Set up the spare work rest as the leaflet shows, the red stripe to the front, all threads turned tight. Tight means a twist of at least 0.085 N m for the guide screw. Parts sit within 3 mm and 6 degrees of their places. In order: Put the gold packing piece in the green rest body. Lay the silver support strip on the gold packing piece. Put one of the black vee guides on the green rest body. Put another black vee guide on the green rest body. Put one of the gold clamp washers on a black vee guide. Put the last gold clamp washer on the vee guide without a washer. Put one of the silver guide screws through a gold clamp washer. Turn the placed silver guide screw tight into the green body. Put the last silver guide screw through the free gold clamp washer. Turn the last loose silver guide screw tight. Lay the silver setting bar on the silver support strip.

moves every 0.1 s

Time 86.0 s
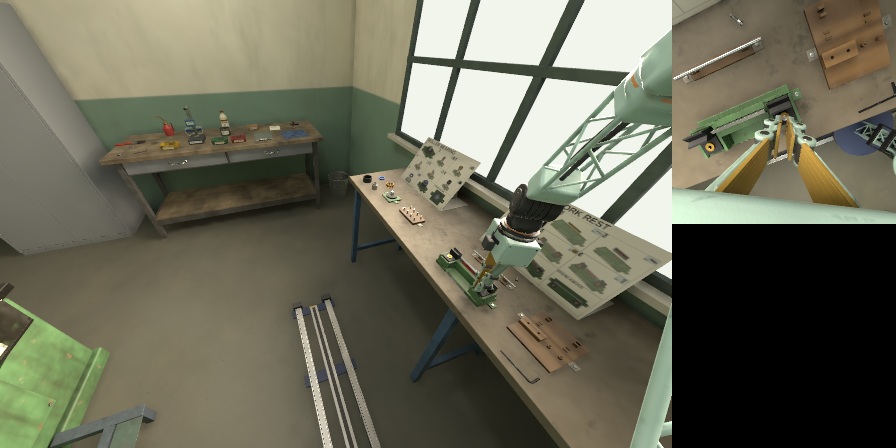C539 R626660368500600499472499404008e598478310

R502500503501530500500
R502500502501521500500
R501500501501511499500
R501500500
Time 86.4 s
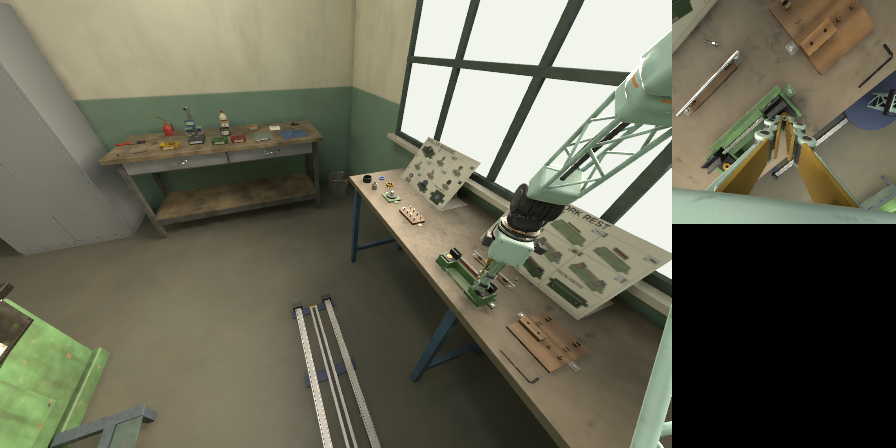C539 R626661369500600500447500415008e598478310

hold
hold
R500500499500491501510
R500500498500481500504
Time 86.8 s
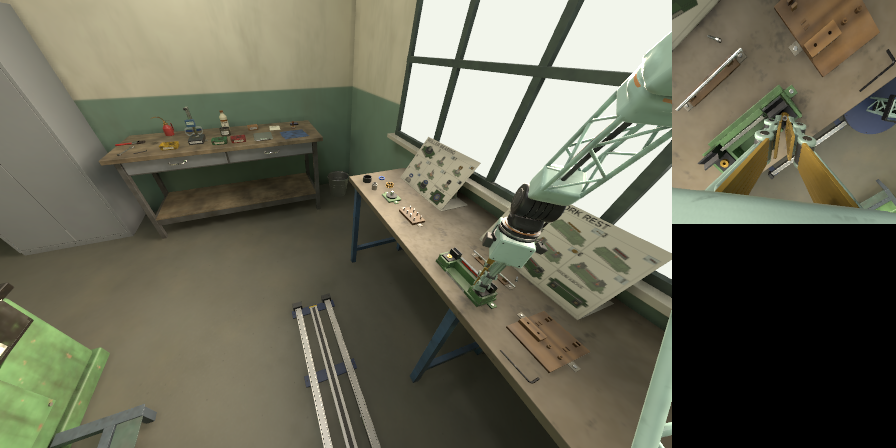C539 R626660369499600501456500410008e598478309

R500500497500471499500
R499500496500463499500
R499500495499460500500
R500500495499460500500
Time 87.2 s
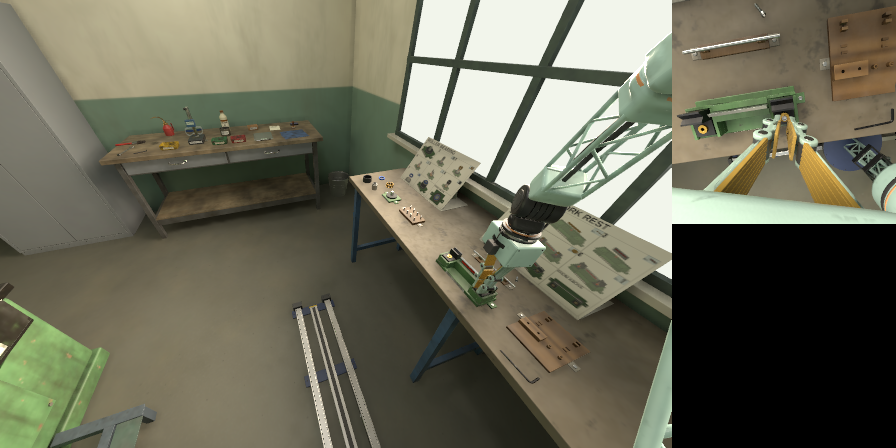C539 R626660367500600500510500400012e598477309

R501500496500460500500
R501500496500460500500
R502500496500460500500
R503500497500460500500
